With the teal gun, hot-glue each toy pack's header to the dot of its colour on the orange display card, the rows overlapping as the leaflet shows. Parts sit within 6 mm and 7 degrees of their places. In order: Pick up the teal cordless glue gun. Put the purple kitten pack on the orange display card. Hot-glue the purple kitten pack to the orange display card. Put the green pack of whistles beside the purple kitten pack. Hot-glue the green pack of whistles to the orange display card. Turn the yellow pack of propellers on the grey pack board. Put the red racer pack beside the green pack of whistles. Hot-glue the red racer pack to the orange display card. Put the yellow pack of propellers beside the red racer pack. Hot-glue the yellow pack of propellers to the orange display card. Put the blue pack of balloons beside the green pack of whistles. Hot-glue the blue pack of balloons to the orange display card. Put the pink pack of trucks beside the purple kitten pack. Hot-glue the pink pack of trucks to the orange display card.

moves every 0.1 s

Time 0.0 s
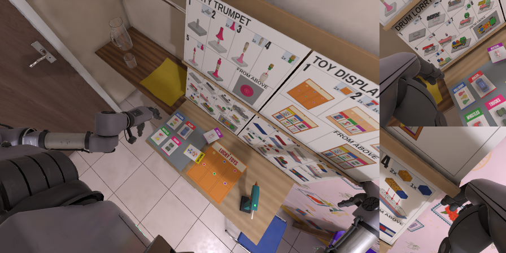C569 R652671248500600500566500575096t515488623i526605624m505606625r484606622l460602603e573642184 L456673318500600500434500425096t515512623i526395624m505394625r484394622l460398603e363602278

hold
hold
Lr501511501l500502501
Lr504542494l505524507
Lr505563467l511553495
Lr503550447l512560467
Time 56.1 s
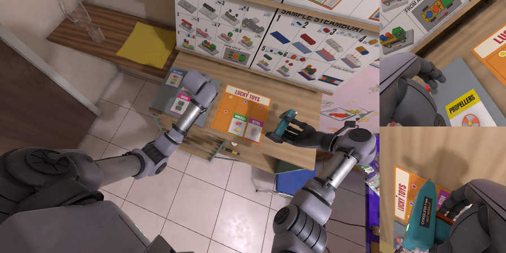C569 R599655315424503565508600505044t514522624i523580626m505581625r487574622l466575609e570625227 L518672363500600500463500407084t515503624i525404625m505404625r489460566l473463559e468650276

hold
hold
R500500500
hold
hold
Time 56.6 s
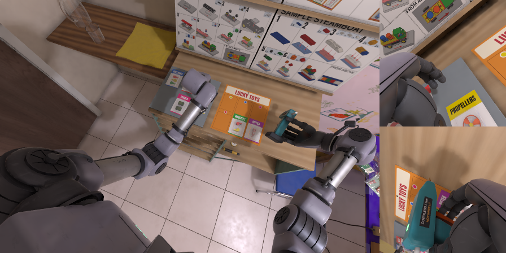C569 R599655315424503565508600505044t514522624i523580626m505581625r487574622l466575609e570625227 L518672363500600500463500407084t515503624i525404625m505404625r489460566l473463559e468649276

R491500502500498500500 L499500501500503500500t500498500i500501500m500501500
R481500505500495500500 L497500503500507500500t500495500i500504500m500505500
R469500508500493501500 L495499506500511500500t500492500i499507500m500508500
R463499510500492501500 L494499507500514500500t500490500i499510500m500510500
R457499512499490501500 L494499507500517500500t500495500i499510500m500510500
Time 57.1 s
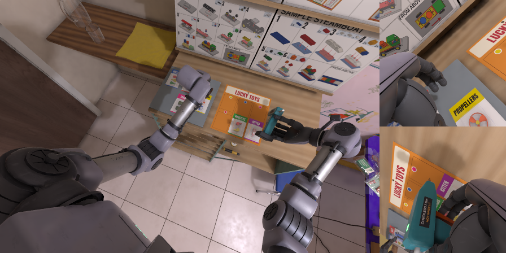C569 R586655318418503557507600505044t514522624i523580626m505581625r487574622l466575609e565627230 L516672365500600500448500415065t515493624i524413626m505413625r489460566l473463559e463650279

R454499513499489501500 L493499508500518500500t500495500i500504500m500505500
R450499514500488501500 L493498509500518500500t499496500i500504500m500504500
R450500513500488501500 L493498509500518499500t500496500i500501500m500501500
R450500513500488501500 L493499508500519499500t500492500i500505500m500504500r500500498l500499499
R452500513499489501500 L493499508500519500500t500499500i500501500m500501500r500500501l500500501
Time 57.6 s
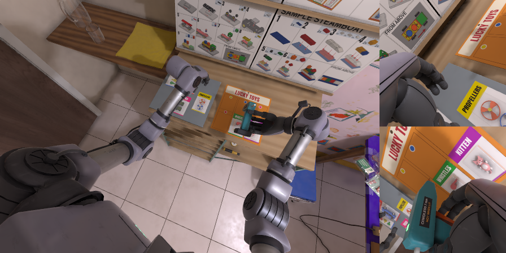C569 R560655324408502539504600506044t514522624i523580626m505581625r487574622l466575609e552627238 L512672369500600500423500437051t515486624i524419626m505419625r489460565l473462558e454648289

R457501512499490501500 L493499508500519500500r500500501l500500501
R465503510500491500500 L493499508500518500500m500499500
R474509506500493500500 L493499508499518499500t500501500
R483512504500496500500 L494499508499518499500
R492510502 L494499509500518500500
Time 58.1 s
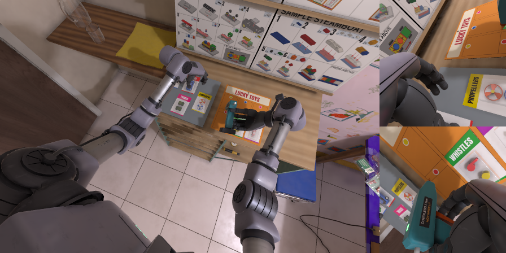C569 R545659327404501527503600506044t514522624i523580626m505581625r487574622l466575609e544624243 L509671374500600500406500465054t515488624i524419625m505419625r489460566l473463560e447643299

L493499508500519500500
L494499508500519500500
L493499508500518500500
L493499508500518500500
L493499508500519500500
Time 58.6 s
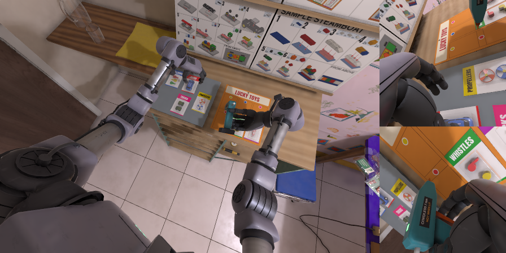C569 R545660327404502527503600506044t514522624i523580626m505581625r487574622l466575609e544624243 L505671377500600500400500498054t515488624i524419625m505419625r489460566l473463560e446637308

L494499508500519500500
L494499508500518500500
L494499507500516500500
L495499506500514500500
L496499505500511500500
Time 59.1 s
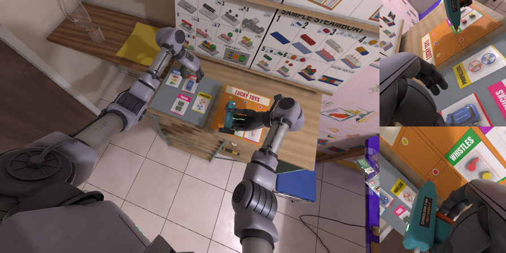C569 R545660327404501527503600506044t514522624i523580626m505581625r487574622l466575609e544624243 L502671381500600500404500528054t515488624i524419625m505419625r489460566l473463560e450628316

L497500504500508500500
L498500502500505500500
hold
hold
hold
R501506499499498500500 L501512502500500501500
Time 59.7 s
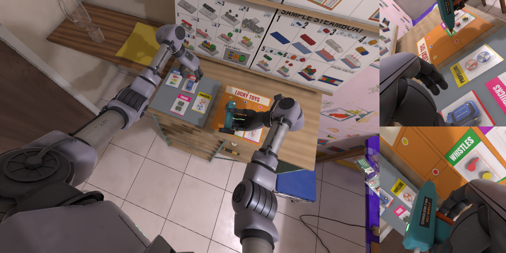C569 R545660327404502527503600506044t514522624i523580626m505581625r487574622l466575609e544624243 L502671382500600500406500533054t515488624i524419625m505419625r489460566l473463560e452625318

R501513498499496499500 L501523503
R502515498499496499500 L501526502
R502512499500497499500 L500522501500500500500
L500519501
R500502500 L500514500
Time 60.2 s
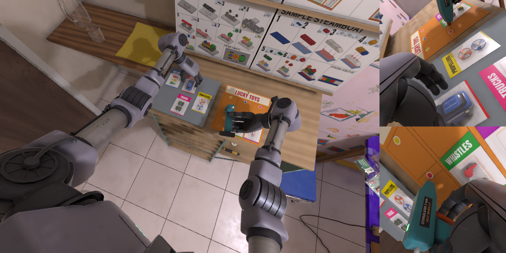C569 R545666326402503522504600506044t514522624i523580626m505581625r487574622l466575609e548619246 L502681383500600500406500534054t515488624i524419625m505419625r489460566l473463560e456623319

R500500500 L500508500
hold
hold
hold
hold
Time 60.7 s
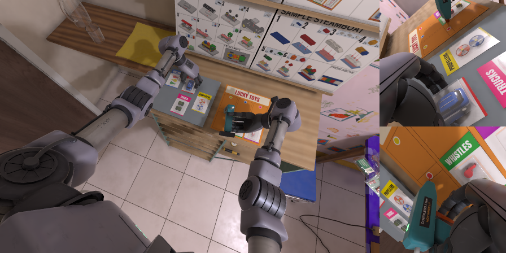C569 R545666326403503522504600506044t514522624i523580626m505581625r487574622l466575609e548619245 L502684383500600500406500534054t515488624i524419625m505419625r489460566l473463560e456623319

hold
R499499500
hold
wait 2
Rt502502500i500496499m500497499 Lt500498500i500502500m500502500
Rt502507499i499494499m500496499 Lt500495500i500505500m500505500
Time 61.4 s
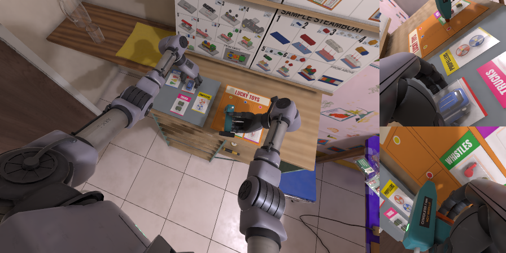C569 R545666326403503522504600506043t514522624i523580625m505581625r487574622l466575609e547620245 L502684383500600500406500534052t515487624i523420626m505420625r489460566l473463560e456623319

Rt502512498i499491499m500495499 Lt500495500m500505500
Lt500495500i500505500m500505500
Rt501510498i499491499m500494499l500499500 Lt500496500i500505500m500505500
Ri499490499m500493499r500499500 Lt500496500i499505500m500505500
Lt500496500i499506500m500505500
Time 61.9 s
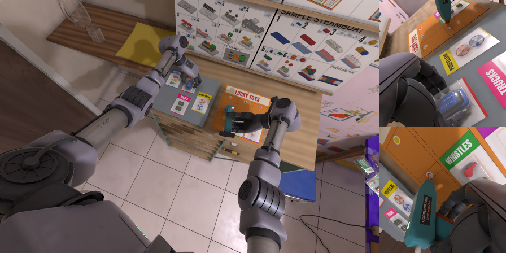C569 R545666326403503522504600506037t514526623i523578625m505579625r487574622l466574609e547620245 L502684383500600500406500534040t515482624i523427626m505427626r489460566l473463560e456623319

Ri499491499l500499500 Lt500498500i500501500m500501500
Lt500492499i500503499m500503499r500500498l500500498
Lt501486498i500505499m500505498r500500497
Lt501485497i500507499m500506498r500500497l500500497
Lt501484497i499509499m500508498r500500497
Li499509498r500500497l500500498
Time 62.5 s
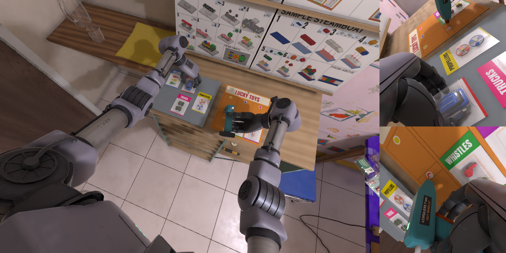C569 R545666326403503522504600506037t514526624i523577625m505579625r487573622l466573609e547620245 L502684383500600500406500534037t515480624i523428626m505428625r489460563l473463557e456623319

Lr500500497l500500498
Lr500500497l500500498
Rt501507498i500494499m500496499
Rt500502500i500498500m500499500 Lr500499497l500499498
Rt500499500i500501500m500501500
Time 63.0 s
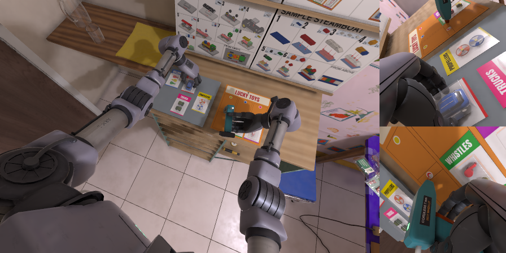C569 R545666326403503522504600506038t514526624i523578625m505579625r487573622l466573609e547620245 L502684383500600500406500533037t515480624i523428625m505428625r488459558l473462554e456623319

Rr500501500l500501500
Rt501500500i500499500r500502500l500502500 Lt502485497r500499499l500499498
Ri500499500m500499500
hold
Ri500498500
Ri500497499
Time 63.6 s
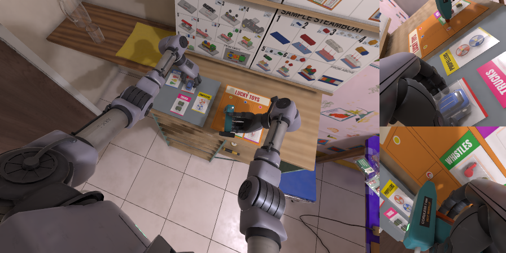C569 R545666326403503522504600506044t513523624i524581626m505583625r487575622l466575609e547620245 L502684383500600500406500534037t515480625i523428625m505428625r488458556l472461551e456623319

Rt502500500i500498500m500499500r500502499l500502500 L500498500
R500497500t502502500 L501489500
R501494500r500501500 L502479498
R505487498t500501500 L508473490
R512481495500501500500 L516474478499501500500
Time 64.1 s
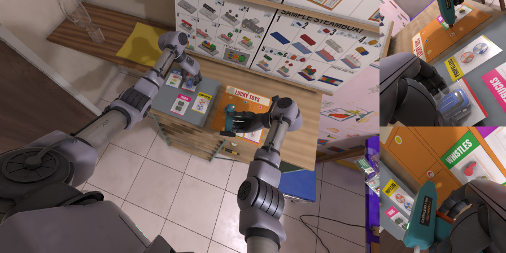C569 R546663326403503522504600506044t514524624i524582626m505584626r487576622l466577609e547621245 L503677381499600500406499533037t515480625i523428625m505428625r488458556l472461551e454626317

R526480489500503500500 L526483466
R538485484500504500500 L532494458499501500500
R549490479499505500500 L535500453
R551492478500506500500 L535500454500501500500
R549493480500506500500 L535500455
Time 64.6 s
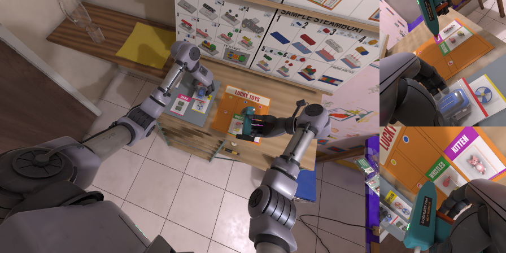C569 R565656318405504530505600505045t514523624i524582626m505584626r487576622l466577609e556624238 L518672361499600500406499535037t515480625i523428625m505428625r488458556l472461551e458638304

R543494483500505500500 L535500454499501500500
R534495486500503500500 L535500454499501500500
R526496489500502500500 L534500456500502500500
R514498494 L531503459
R505499498500501500500 L528506462
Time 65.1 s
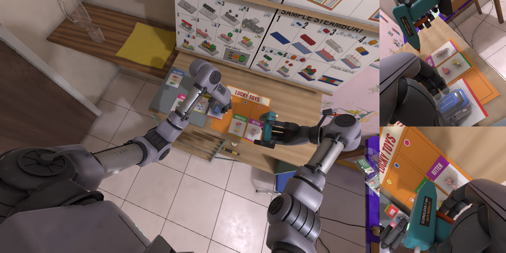C569 R581654311406504535505600505045t514523624i524582626m505584626r487576622l466577609e566621234 L536673337500600500407500537037t515480625i523428625m505428625r488458556l472461551e472644285

L519513473
R499500501 L512519484
L505521494
L502518498
L500512499
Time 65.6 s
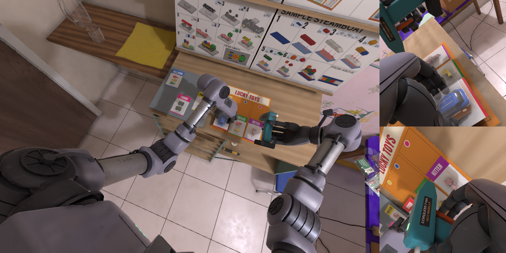C569 R581654311406504535506600505045t514523624i524582626m505584626r487576622l466577609e566621234 L542682329499600500407499537037t515480625i523428625m505428625r488458556l472461551e476646277

L500504500
hold
hold
hold
hold
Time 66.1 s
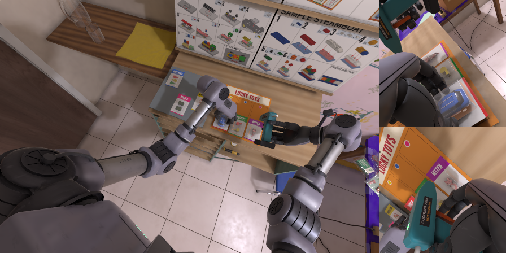C569 R581654311406504535506600505045t514523624i524582626m505584626r487576622l466577609e566621234 L542683329499600500407500537037t515480625i523428625m505428625r488458556l472461551e476646277

L501503501500501500500
L503507501
L502508501501501501500
L501507500
hold
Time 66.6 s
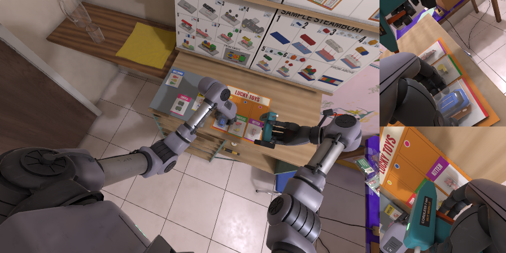C569 R581654311406504535506600505045t514523624i524582626m505584626r487576622l466577609e566621234 L542685330499600501408498538037t515480625i523428625m505428625r488458556l472461551e476645277

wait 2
Lt500492499i500504500m500504499l500499500
Lt500501500i500501500m500501500l500500499
Li500499500m500499500l500501500
Ll500501500
Lt501500500i500499500m500499500
Lt500501500i500499500m500498500
Lt500505500i500495500m500495500l500500501
Li501494500m500494500r500501505l500501504
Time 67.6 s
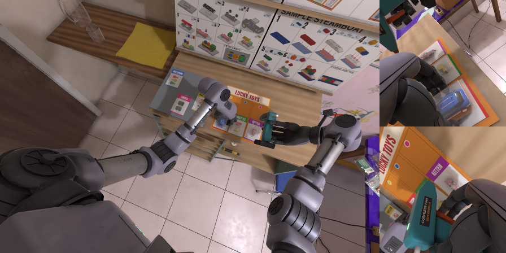C569 R581654311406504535506600505045t514523624i524582626m505584626r487576622l466577609e566621234 L542686330499600501408498538044t515484625i523425626m505425626r488458556l473461551e476645277

Lt500502500r500502506l500501506
Lr500502506l500500506
Lt500499500r500501505l500500504
hold
L500499500l500500501
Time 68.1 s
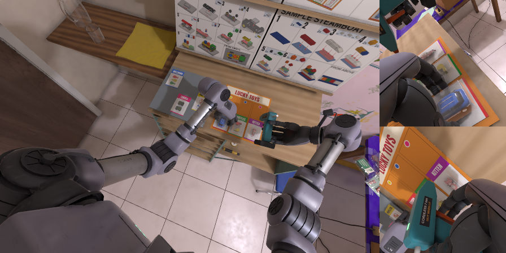C569 R581654311406504535506600505045t514523624i524582626m505584626r487576622l466577609e566621234 L542686330499600501408498538050t515486625i523421626m505420626r489460564l473462558e476645277

L500498500r500500501l500500501
L500494500
L501488500
L501483501
L500480501
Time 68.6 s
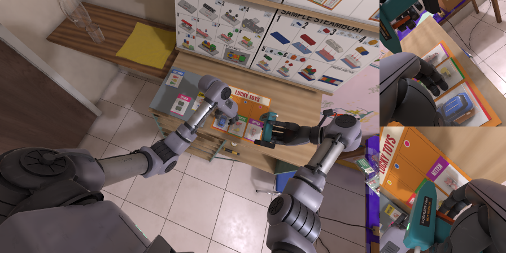C569 R581654311406504535506600505045t514523624i524582626m505584626r487576622l466577609e566621234 L542681330499600501408498538050t515486625i523421626m505420626r489460566l473462559e477645277

L500478501
L500480500
L500486500
L500493500
hold
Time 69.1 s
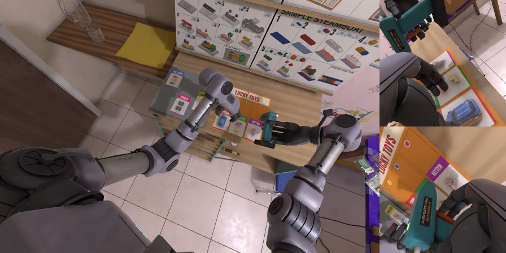C569 R581654311406504535506600505045t514523624i524582626m505584626r487576622l466577609e566621234 L542673330499600501408498538050t515486625i523421626m505420626r489460566l473462559e478644278

hold
hold
B504501500
B516505500
B530511500
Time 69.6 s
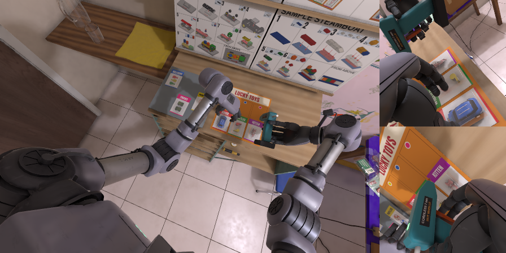C569 R581655311407504535506600504045t514523624i524582626m505584626r487576622l466577609e566621233 L542674329498600500408498538050t515486625i523421626m505420626r489460566l473462559e478644277

B539514499
B538514499
B528510500
hold
hold
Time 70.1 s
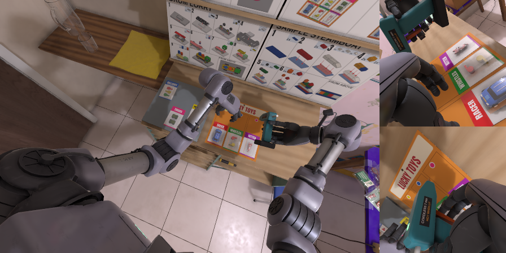C569 R581654312406504535506600505045t514523624i524582626m505584626r487576622l466577609e566621234 L542673330499600501408498538050t515486625i523421626m505420626r489460566l473462559e478644278

hold
hold
hold
hold
hold
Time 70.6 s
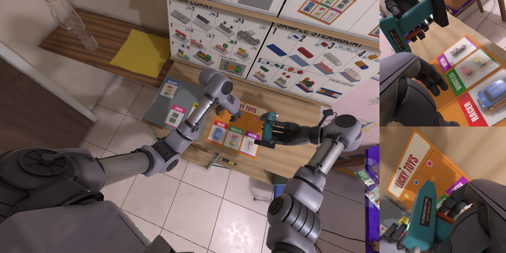C569 R581654311406504535506600505045t514523624i524582626m505584626r487576622l466577609e566621234 L542673330499600501408498538050t515486625i523421626m505420626r489460566l473462559e479644278

hold
hold
hold
R491500506 L491499502
R480500512 L481498504t500502500i500498500m500498500
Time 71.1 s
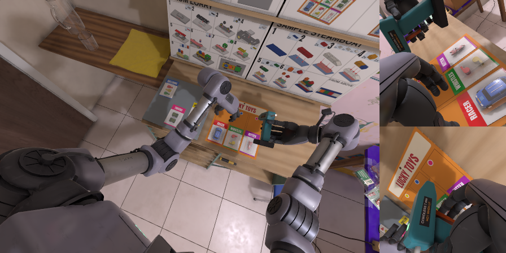C569 R579654313406504535506600505045t514523624i524582626m505584626r487576622l466577609e565622234 L540673330499600501408498538050t515486625i523421626m505420626r489460566l473462559e477644278

R467500520 L470498507
R459501524 L464498508
R455500527 L459497509499500499500
R452500529 L455496510
R456502527500500501500 L459497510
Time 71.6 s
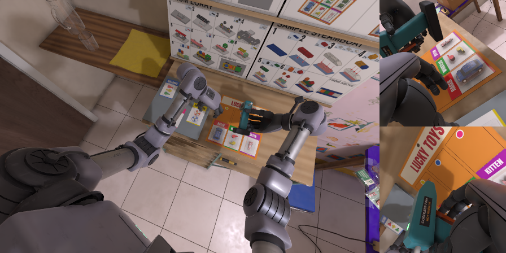C569 R560655324406504535506600505045t514523624i524582626m505584626r487576622l466577609e552624240 L522671334499600501408499538054t515488625i524419626m505419626r489460566l473462559e460649283

R462504523 L465497508
R472510517 L472498506
R481513511 L478498505
R491510505 L488499503
hold
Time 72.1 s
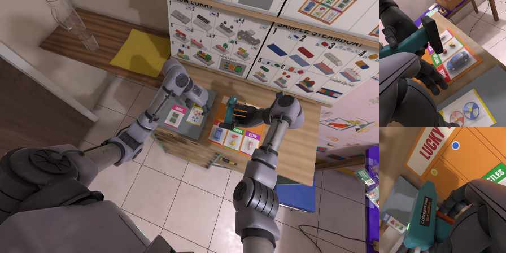C569 R546660332406503535505600505045t514523624i524582626m505584626r487576622l466577609e544622245 L509670337499600500408499538054t515488625i524419626m505419626r489460566l473462559e444650288

hold
hold
R500507500499499500500 L500512500500500499500
R500514499 L501524500
R500515499499499499500 L501528500
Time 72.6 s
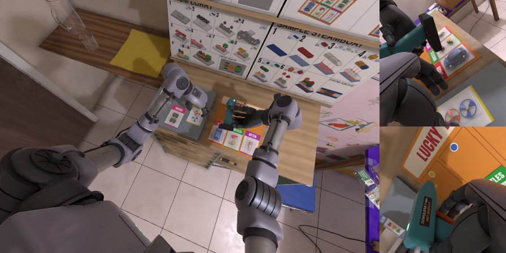C569 R546662332406503534505600505045t514523624i524582626m505584626r487576622l466577609e545621245 L509675337500600500408500538054t515488625i524419626m505419626r489460566l473462559e443650287

R500512499 L501524500
R500506500 L500520501500500500500
R500502500 L500515500
L500508500
hold
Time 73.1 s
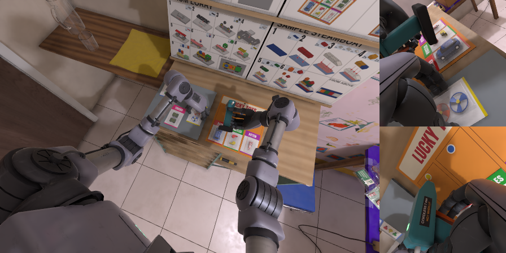C569 R546666331406504534506600504045t514523624i524582626m505584626r487576622l466577609e546620245 L509684337500600500408501538054t515488625i524419626m505419626r489460566l473462559e443651285

hold
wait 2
Rt500503500i500496500m500497500 Lt500498500i500502500m500502500
Rt500507498i500494499m500496499 Lt500495500i500505500m500505500
Rt501512497i500491499m500494499 Lm500506500
Lt500495500i500505500m500506500
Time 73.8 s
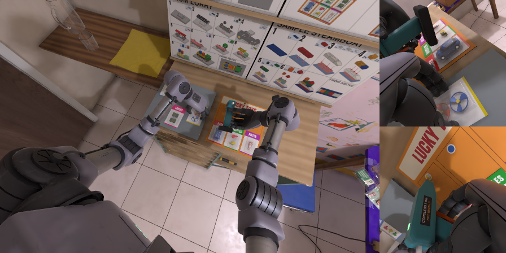C569 R546666331406504534506600504041t513526624i524581625m505583625r487576622l466577609e546620245 L509684337500600500408500538048t515485625i523422626m505422626r489460566l473462559e443651284

Rm500494499 Lt500496500i499505500m500506500
Ri500492500m500494499r500499500l500499500 Lt500496500i499506500m500506500
Lt500500499i499506500m500501500
Rm500494499 Lt500497499i500502499m500502499
Rt502508499 Lt501490498i500503499m500504498r500500499l500500499
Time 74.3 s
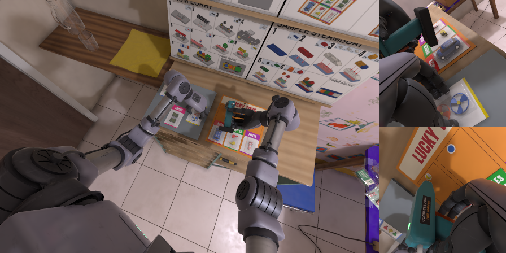C569 R546666331406504534506600504037t513528623i523579626m505582625r487575622l466576609e546620245 L509684337500600500408500538040t515483624i523429626m505428626r489460566l473462559e443651285

Lt501484498i500504499m500507498r500500497l500500497
Lt501484497i500506499m500507498
Li499507499r500500497l500500498
Lm500508498r500500497l500500498
Ll500500498
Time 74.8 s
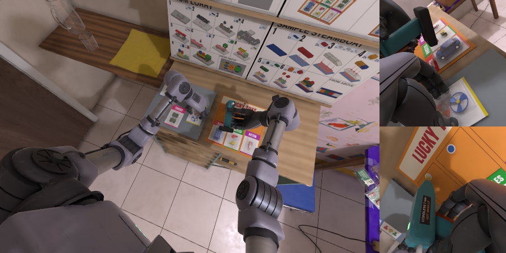C569 R546666331406504534506600504037t513528624i523579626m505581625r487575622l466576609e546620245 L509684337500600500408500538037t515480624i523428626m505428625r489460562l473462556e443651284

Lr500500497l500500498
Rt501506498i500494499m500496499
Rt500502500i500498500m500499500 Li499508498r500499497l500499498
Rt500499500i500501500m500501500
Rr500501500l500501500
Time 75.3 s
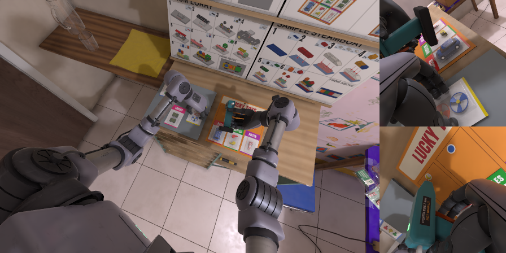C569 R546666331406504534506600504041t513526624i524581626m505584625r487575622l466576609e546620245 L509684337500600500408500538037t515481624i523428625m505428625r488459557l473461553e443651284

Rt501500500i500499500r500502500l500502500 Lr500499499l500499498
Ri500499500m500499500
hold
Ri500498500 Li500507499r500498499l500499499
Ri500497500
